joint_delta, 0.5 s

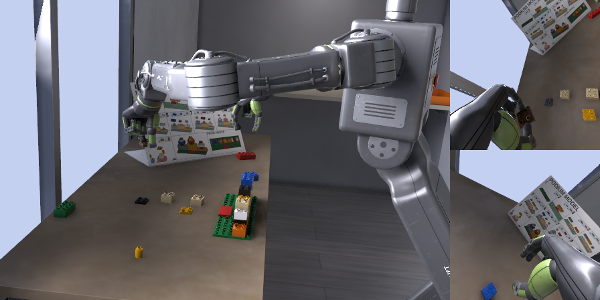R joints 63 65 -76 117 42 -66 65, 479 -275 909, -1 1 -100, 100 -9 -1, 45, tips 15 16 124, 24 76 125, 6 77 125, -10 41 66, -21 39 60. L joints 79 48 -87 92 77 -47 9, 565 181 932, 1 -1 -100, -80 60 -1, 16, tips 17 -26 106, 17 -68 108, 6 -45 62, -10 -43 56, -22 -42 51. Torso joints 443. Base. Camera -128 1256 1293, 39 -88 -27, -91 -42 6

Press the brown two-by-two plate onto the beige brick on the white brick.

R459501490332461549585499t500500500m500500500r500500499l500500500 L438554489664553529317485t501490496i502510496m500500500r500500500l500500500 T501
